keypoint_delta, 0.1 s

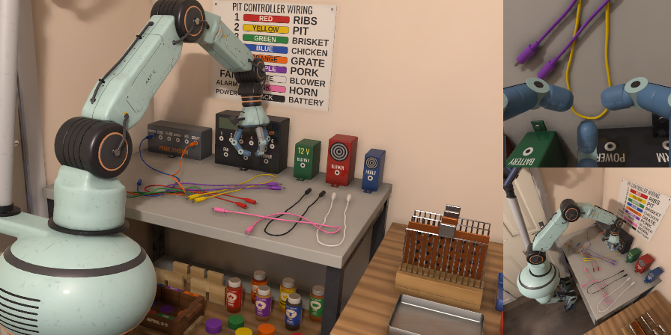R 28 448 1546, 10 98 -15, -37 18 91, 27, tips 0 -21 133, 19 10 133, -18 11 133. Base. Camera 529, 1 30 95, 100 -4 0

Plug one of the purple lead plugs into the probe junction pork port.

R541527483477498487492501491t500500500i501500500m500500500 B500500500
